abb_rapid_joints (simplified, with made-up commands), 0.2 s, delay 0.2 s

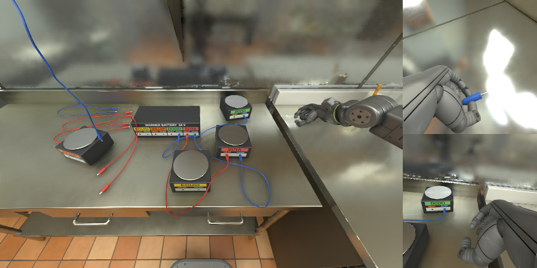R joints 94 81 -95 104 81 -40 58, 561 -356 210, 21 51 -84, 94 -34 3, 8, tips 15 24 90, 15 54 92, 6 36 62, -8 34 55, -18 33 50. L joints 144 35 -73 52 46 -51 127, 513 328 932, 80 -42 43, -42 -90 -10, 1, tips 15 -28 90, 16 -46 91, 5 -38 53, -9 -36 47, -19 -35 43. Torso joints 792. Base. Head 0 45. Camera 135 -1 565, 71 0 -71, 0 -100 0
T_ROB_R: MoveAbsJ [93.6,80.9,-94.5,103.8,81.2,-40.1,58.1], v10, fine, tool0;
T_ROB_R: g_MoveTo 8.4;
T_ROB_R: Set_thumb [14.7,24.3,90.1];
T_ROB_R: Set_index [14.5,54.3,91.5];
T_ROB_R: Set_middle [5.7,36.2,62.4];
T_ROB_R: Set_ring [-8.4,33.8,55.3];
T_ROB_R: Set_little [-17.5,33.0,50.1];
T_ROB_L: MoveAbsJ [144.0,35.4,-72.8,52.5,46.0,-51.1,126.8], v10, fine, tool0;
T_ROB_L: g_MoveTo 1.1;
T_ROB_L: Set_thumb [14.7,-28.1,90.1];
T_ROB_L: Set_index [15.6,-46.2,91.3];
T_ROB_L: Set_middle [5.2,-37.5,52.9];
T_ROB_L: Set_ring [-8.6,-36.4,47.0];
T_ROB_L: Set_little [-18.6,-34.9,42.7];
Set_torso [792.4];
Set_base [0.0,0.0,0.0];
Set_head [-0.1,44.9];

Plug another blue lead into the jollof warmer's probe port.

T_ROB_R: g_MoveTo 9.0;
T_ROB_R: Set_thumb [14.8,24.2,90.0];
T_ROB_R: Set_index [14.0,54.1,91.4];
T_ROB_R: Set_middle [5.7,36.4,62.1];
T_ROB_R: Set_ring [-8.5,33.8,55.5];
T_ROB_R: Set_little [-18.0,33.1,49.4];
T_ROB_L: g_MoveTo 0.0;
T_ROB_L: Set_thumb [15.4,-35.3,86.9];
T_ROB_L: Set_index [16.7,-39.3,87.4];
T_ROB_L: Set_middle [5.2,-37.7,53.6];
T_ROB_L: Set_ring [-9.0,-35.7,47.4];
T_ROB_L: Set_little [-18.3,-34.9,42.6];
Set_head [-0.1,45.0];
